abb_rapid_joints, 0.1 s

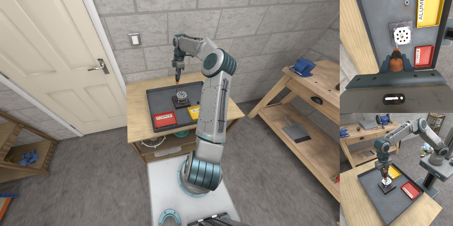R joints 28 50 44 63 -32 79 -80, 689 -73 268, -1 1 -100, -100 -1 1, 31. Torso joints 553. Base. Camera -3 134 757, 60 -13 -79, -21 -98 0
MoveAbsJ [28.2,49.5,44.0,63.2,-31.9,78.9,-79.9], vmax, fine, tool0;
g_MoveTo 30.8;
Set_torso [553.0];
Set_base [0.0,0.0,0.0];

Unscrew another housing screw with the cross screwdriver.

MoveAbsJ [25.8,47.9,38.9,61.3,-27.3,79.7,-58.8], vmax, fine, tool0;
g_MoveTo 0.1;
